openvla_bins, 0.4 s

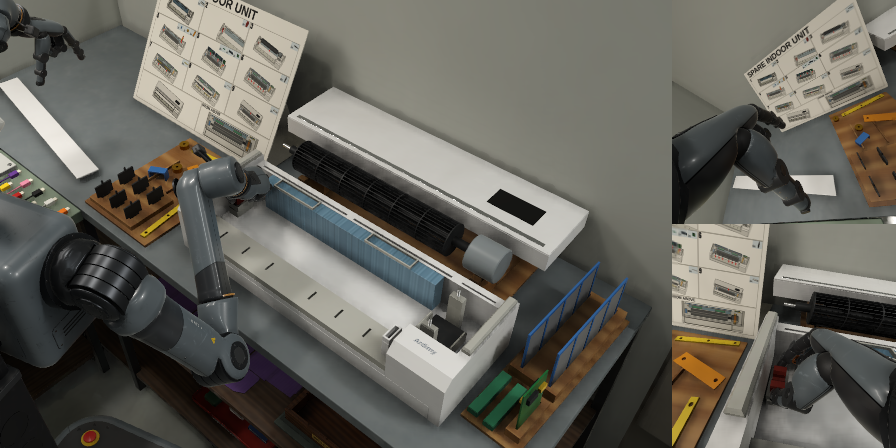R -212 -67 1619, -34 41 85, 78 -38 49, 17, tips 16 23 123, 25 68 125, 6 45 64, -13 42 57. L -604 -345 1569, 0 71 70, -42 64 -65, 71, tips 17 13 122, 29 -105 123, 6 -43 75, -13 -40 67. Base. Camera 1165, 0 -72 -69

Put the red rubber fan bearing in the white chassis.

128 128 128 128 128 128 7 127 118 131 129 137 131 128 128 128 128 128 128 151 134 131 132 132 124 151 128 120 130 127 140 130 128 128 128 128 128 128 128 128 128
